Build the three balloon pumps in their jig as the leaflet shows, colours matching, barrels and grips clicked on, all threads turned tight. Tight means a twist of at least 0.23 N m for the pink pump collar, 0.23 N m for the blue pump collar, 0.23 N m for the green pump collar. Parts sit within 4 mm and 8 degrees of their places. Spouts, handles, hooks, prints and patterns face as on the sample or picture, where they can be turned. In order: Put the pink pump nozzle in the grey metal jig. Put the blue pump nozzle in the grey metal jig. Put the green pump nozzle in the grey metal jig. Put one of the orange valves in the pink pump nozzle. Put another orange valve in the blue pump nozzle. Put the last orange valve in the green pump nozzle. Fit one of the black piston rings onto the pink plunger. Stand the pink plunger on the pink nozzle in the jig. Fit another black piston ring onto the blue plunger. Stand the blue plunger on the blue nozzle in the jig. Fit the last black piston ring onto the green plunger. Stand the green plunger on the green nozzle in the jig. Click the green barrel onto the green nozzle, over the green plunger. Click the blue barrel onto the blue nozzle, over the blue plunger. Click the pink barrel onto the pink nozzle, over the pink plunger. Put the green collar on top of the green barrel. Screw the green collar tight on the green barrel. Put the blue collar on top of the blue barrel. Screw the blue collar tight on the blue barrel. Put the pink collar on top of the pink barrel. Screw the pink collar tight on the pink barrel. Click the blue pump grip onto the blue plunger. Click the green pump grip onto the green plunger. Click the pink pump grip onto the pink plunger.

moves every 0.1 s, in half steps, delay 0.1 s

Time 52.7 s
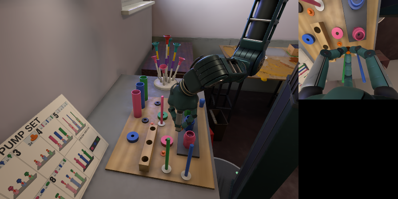C534 R531601356500600500562500421010t500488652i511507653m487508653e591554388

R541520510502500499500
R518522505
R504516501
R500508500
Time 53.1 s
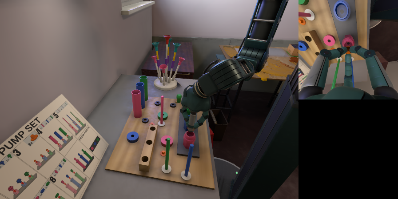C534 R539604358499600500562501421010t500488652i511507653m487508653e594554392

hold
R500500500
hold
hold
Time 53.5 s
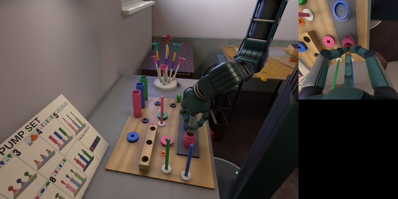C534 R539605358500600500562500421010t500488652i511507653m487508653e594554392

R500510500
R500518500498500501500
R501520502
R501520502
